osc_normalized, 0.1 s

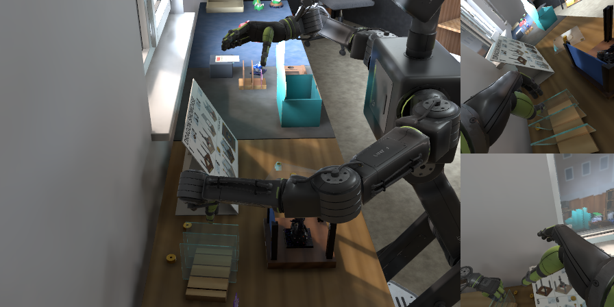R 455 -92 1277, 50 72 -48, 86 -36 35, 96, tips 15 -12 123, 21 106 124, 4 106 125, -13 107 122, -28 104 102. L 547 207 965, -1 -12 -99, 7 99 -12, 16, tips 15 -31 124, 24 -62 125, 6 -63 125, -10 -41 65, -21 -39 59. Camera 480 1144 1754, 1 -84 -54, -100 0 -2

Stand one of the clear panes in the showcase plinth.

[0.000, 0.000, 0.000, 0.000, 0.000, 0.000, -1.00, 0.000, 0.000, 0.000, 0.000, 0.000, 0.000, 0.000, 0.000, 0.000, 0.000, 0.000, 0.000, 0.000, 0.000, 0.000, 0.001, 0.001, -0.010, 0.000, 0.000, 0.000, 0.67, 0.000, 0.000, 0.000, 0.000, 0.000, 0.000, 0.000, 0.000, 0.000, 0.000, 0.000, 0.000, 0.000, 0.000, 0.000]
